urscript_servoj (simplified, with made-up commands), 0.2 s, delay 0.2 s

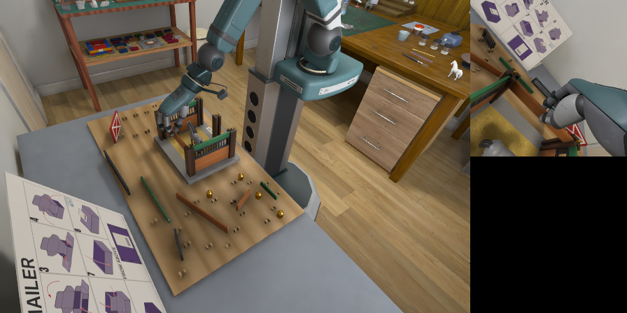R joints 93 28 117 -9 -8, 42 -558 126, -9 -11 -99, 6 -99 10, 0, tips 14 40 124, 24 55 126, 5 55 125. Torso joints 607. Base. Camera 651 -785 653, -56 43 -70, 56 83 6
servoj([1.6213, 0.4882, 2.0497, -0.1505, -0.1436])
rq_move(255)
set_thumb([0.014, 0.040, 0.124])
set_index([0.024, 0.055, 0.126])
set_middle([0.005, 0.055, 0.125])
set_torso([0.607])
set_base([0.000, 0.000, 0.0000])

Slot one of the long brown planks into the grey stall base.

servoj([1.6223, 0.6187, 2.0450, -0.2761, -0.1451])
set_thumb([0.017, 0.060, 0.116])
set_index([0.021, 0.041, 0.120])
set_middle([0.006, 0.045, 0.120])
set_base([0.000, 0.000, -0.0003])
